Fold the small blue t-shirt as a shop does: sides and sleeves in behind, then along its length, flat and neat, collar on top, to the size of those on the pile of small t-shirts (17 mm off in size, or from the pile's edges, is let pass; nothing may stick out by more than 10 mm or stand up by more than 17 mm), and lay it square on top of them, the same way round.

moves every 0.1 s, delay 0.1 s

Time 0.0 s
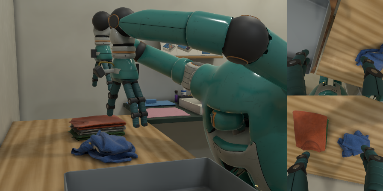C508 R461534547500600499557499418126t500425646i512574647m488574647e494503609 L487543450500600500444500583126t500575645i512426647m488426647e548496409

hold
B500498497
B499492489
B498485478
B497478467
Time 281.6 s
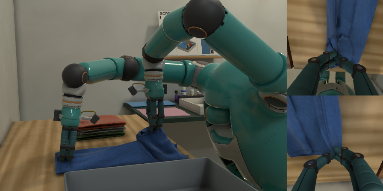C508 R441577474486599496525499403000t500491646i512505647m488504648e483518543 L507562500500600500468500595000t500508646i512496648m488496647e531483433

R499501504 L496505513500498500500
R499501504 L497506512500497500500
R499502503500500499500 L497507511
R499502503 L497508511500498500500
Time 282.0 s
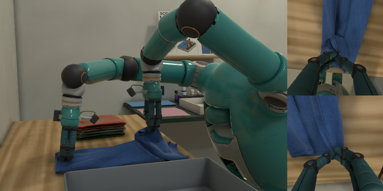C508 R441578476487599496525499403000t500491646i512505647m488504648e483518545 L506564506500600500465500594000t500508646i512496648m488496647e529483439

R499503503 L497509511500497500500
R499503502 L498510510
R499503502500500499500 L498510508501498500500
R500503502 L498509506501498500500
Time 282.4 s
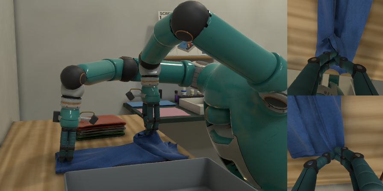C508 R441579477488599496525499403000t500491646i512505647m488504648e482519545 L505568510500600500462500593000t500508646i512496648m488496647e526485443

R500503501 L498509506500498501500
R500502500 L499509506500498501500
R500502501 L499509504500498500500
R500502501 L499509503
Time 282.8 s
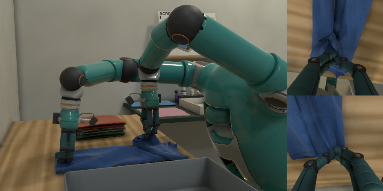C508 R440580477488599496525499403000t500491646i512505647m488504648e482520546 L504572513500600500459500591000t500508646i512496648m488496647e524487446

R499503500e501497500 L499509503500499500500
R500502500e501496500 L499508502500498500500
R500501500e500499499
hold
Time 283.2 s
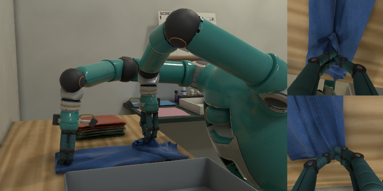C508 R440581477488599496525499403000t500491646i512505647m488504648e482519546 L504575513500600500457500590000t500508646i512496648m488496647e523488447

hold
hold
hold
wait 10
R500501501499500500500 L500503502499500500500
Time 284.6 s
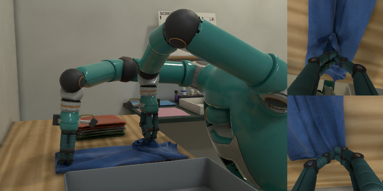C508 R440581477488599496525499403000t500491646i512505647m488504648e482519546 L504575513500600500457500590000t500508646i512496648m488496647e523488447

R499502503498500499500 L500505503
R499502505498500499500 L499505504499500499500
R499502504498500499500 L498505504498500499500
R499502503498499499500 L499506504
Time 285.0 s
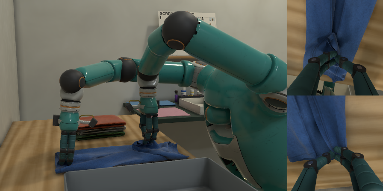C508 R440582479489599493525496403000t500491646i512505647m488504648e481520549 L503577515501600498457502590000t500508646i512496648m488496647e522490450

R499502503498499499500 L499506504499500500500
R499502503 L498506505499500500500
R499502503 L499507505
R499502503500500499500 L499506504499500500500
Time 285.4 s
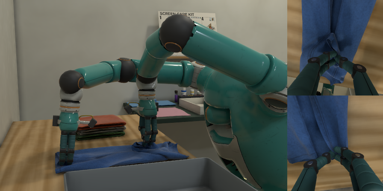C508 R440583480490599492526494404000t500491646i512505647m488504648e480520551 L503580517501600496457504590000t500508646i512496648m488496647e520491453

R499502502 L499504503499500500500t500482491
R499501501501500499500t500505497i500500498m500497497 Lt500489494i500508495m500506496
Rt500495499i500509500m500508499 L500501500t500503498i500494498m500494499
R501500499501500500500t500488499i500514500m500515499 Lt500512500i500485499m500485500
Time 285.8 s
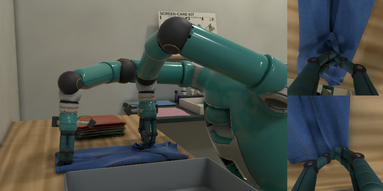C508 R439583481492599492526495404000t500491645i512507646m488505647e480521550 L503581518501600495457505590000t500508645i512495647m488495646e520492455

R501500499502500500500t500487500i500513501m500516500 L500500499t500514500i500484499m500484500
R500500499t500492500m500510500 L500500499
R500500499i500504500 L500500499501500500500i500495500m500495500
R500501499501500499500 L500500499t500501500
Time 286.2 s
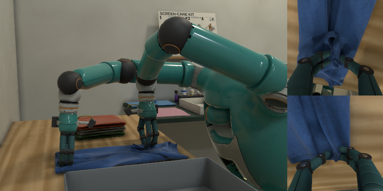C508 R439583480492599494526496403023t500479645i512519647m488520647e481521549 L503581517501600496457504590024t500521645i512480646m488480646e520492454

R500501499502500499500 L500500499
R500500501
R499500505
R497500510501501500500 L499500500501500500500
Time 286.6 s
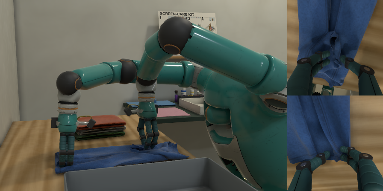C508 R439583481493600496526498403024t500479645i512520647m488520647e481521548 L503581517501600496457504590024t500521645i512480646m488480646e520492454

R495500513 L499500500501501500500
R494500515 L500500500501502500500
R495500517 L500500500
R495500516501500499500 L499500500501501501500
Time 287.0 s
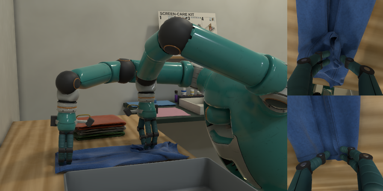C508 R437584487493600497525499403024t500479645i512520647m488520647e479521554 L503581517501600498459503591024t500521645i512480646m488480646e520492453

R495498516501498499500 L499500500501502501500
R496492515501492500500 L499500502500502500500
R497485515501486501500 L498500505500502500500
R499477516501483501500 L497500509500503500500e499500508
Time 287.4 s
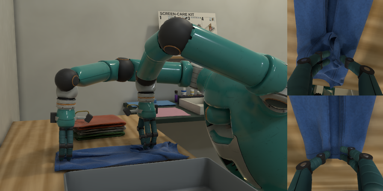C508 R436580494493600498535500406024t500479645i512520647m488520647e478519559 L502581518500600498461502592024t500521645i512480646m488480646e520493453

R500473517501483500500t500497500i500503500m500503500e499483517 L495500511501503500500e498501511
R500474522501482499500e500482521 L494500514501503500500
R499478528502481499500 L493500514501503500500
R499481532502480499500 L494500514500503500500
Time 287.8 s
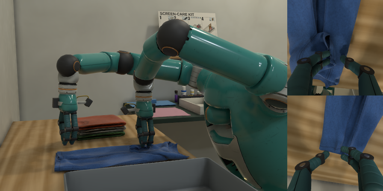C508 R436570504494600498559502419029t500476645i512523647m488522647e478513569 L499582523500600499466501594024t500521645i512480646m488480646e519494458

R498480533501480499500 L494499512500503500500
R499483529502481499500 L496500509500503500500
R499487522502481499500t500497500i500503500m500503500 L496499505501502501500
R499490512501481499500 L497493502
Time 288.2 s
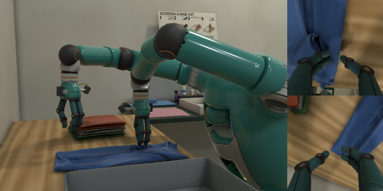C508 R435563516496600498580502440031t500475645i512523647m488523647e478510579 L497581527500600500469500595024t500521645i512480646m488480646e518496461

R498492507501481499500 L498486499500501500500
R498493504501481499500 L498480498
R499494503501481499500 L497476497
R499494502501481499500e501496498 L497475494
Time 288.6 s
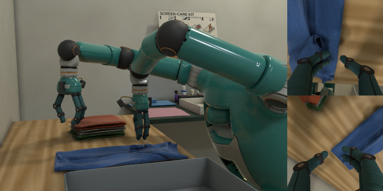C508 R435559518498600499594502465035t500473645i512526647m488526647e479509579 L496573527500600500470500595024t500521645i512480646m488480646e519492459

R499495502501481499500e501496498 L497477490
R499496501500481499500e500498498 L497478485
R500497501500481499500 L497478481
R500498501501481500500 L497476476
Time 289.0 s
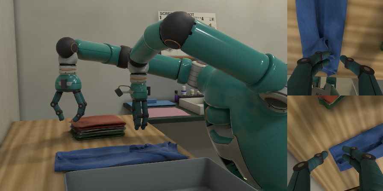C508 R434557519500600499600500493035t500473645i512526647m488526647e479508579 L495563521500600500470500595024t500521645i512480646m488480646e522487454

R500499501501482500500 L497477472
R499499500500489500500 L497476468
L497478468
L498486479
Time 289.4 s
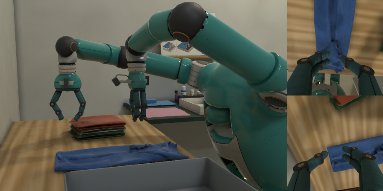C508 R434557519500600500600500510035t500473645i512526647m488526647e479509579 L494553508500600500470500595024t500521645i512480646m488480646e527484442

hold
hold
hold
L501510504500497500500t500498500i500502500m500502500e499500504
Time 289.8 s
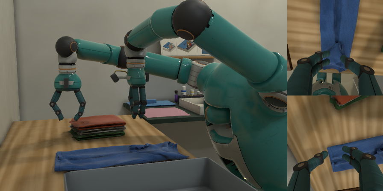C508 R434557519500600500600500509035t500473645i512526647m488526647e479509579 L494552506500600500470500596024t500521645i512480646m488480646e528484441

L503521508500494500500t500496499e496503507
L504526509500493500500t500498500e494506508
R500500500 L503524509500493500500t500496499i500503499m500503499
L503523507500492500500t500501500i500499500m500499500
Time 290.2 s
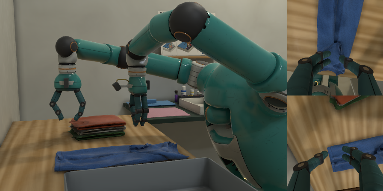C508 R434557519500600500600500509035t500473645i512526647m488526647e479509579 L495562510500600500461500592019t500518645i512482646m488482646e525486444

L502521507500493500500t500496499i500503499m500503499
L501519506500493500500t500502501i500500501m500500501
L500517506500493500500
L499516505501495500500i500499501m500499501
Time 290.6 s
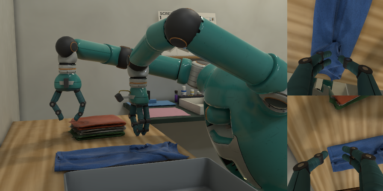C508 R434557519500600500600500509035t500473645i512526647m488526647e479509579 L495570512500600499452501588019t500518645i512483646m488482646e523489447

L499515503
L499514502500499500500
L500513502500498501500
L499512503500498501500
